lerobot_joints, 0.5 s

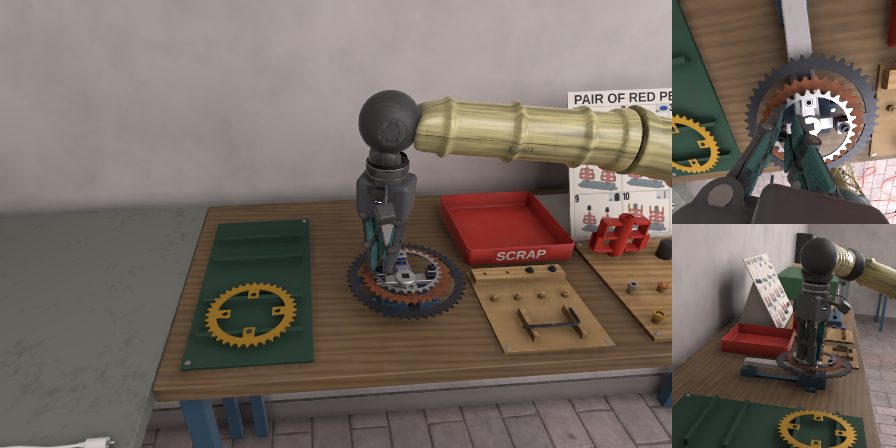R joints 108 29 89 101 107 95 -69, 697 6 95, 1 0 -100, -62 -79 0, 15. Torso joints 431. Camera 119 229 558, 81 -20 -55, -25 -97 -2
{"j1.pos": 108.2, "j2.pos": 28.7, "j3.pos": 89.2, "j4.pos": 100.8, "j5.pos": 106.9, "j6.pos": 94.6, "j7.pos": -69.3, "grip.pos": 13, "t1.pos": 430.8}

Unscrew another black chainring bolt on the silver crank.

{"j1.pos": 112.3, "j2.pos": 29.5, "j3.pos": 84.2, "j4.pos": 102.8, "j5.pos": 110.0, "j6.pos": 90.9, "j7.pos": -11.6, "grip.pos": 13, "t1.pos": 432.5}
